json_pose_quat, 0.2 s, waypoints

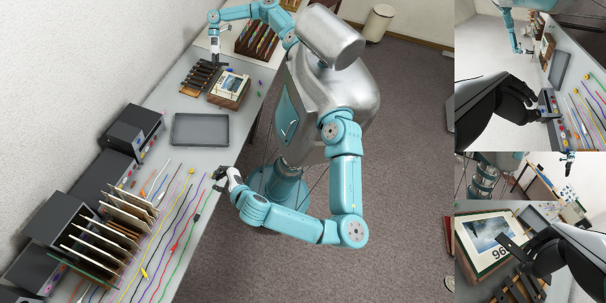R 362 -513 161, 0 0 -100, 18 98 0, 18, tips 15 30 124, 24 63 125, 6 63 125. L 469 290 304, 61 -32 -73, 25 95 -20, 15, tips 15 -32 124, 24 -62 126, 7 -62 126. Base. Camera 539 695 1110, -13 -54 -83, -99 16 5
{"right": {"position": [0.362, -0.513, 0.161], "rotation": [0.000, -0.088, -0.996, 0.001], "gripper": 0.018, "thumb": [0.015, 0.030, 0.124], "index": [0.024, 0.063, 0.125], "middle": [0.006, 0.063, 0.125]}, "left": {"position": [0.469, 0.290, 0.304], "rotation": [0.341, 0.085, 0.926, -0.140], "gripper": 0.015, "thumb": [0.015, -0.032, 0.124], "index": [0.024, -0.062, 0.126], "middle": [0.007, -0.062, 0.126]}, "base": [0.000, 0.000, 0.000]}

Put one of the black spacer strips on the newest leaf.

{"right": {"position": [0.363, -0.512, 0.160], "rotation": [0.001, -0.088, -0.996, 0.001], "gripper": 0.003, "thumb": [0.016, 0.041, 0.121], "index": [0.023, 0.058, 0.123], "middle": [0.006, 0.057, 0.123]}, "left": {"rotation": [0.340, 0.085, 0.926, -0.141], "gripper": 0.016, "thumb": [0.015, -0.031, 0.124], "index": [0.024, -0.062, 0.125]}, "base": [0.059, 0.103, -0.136]}
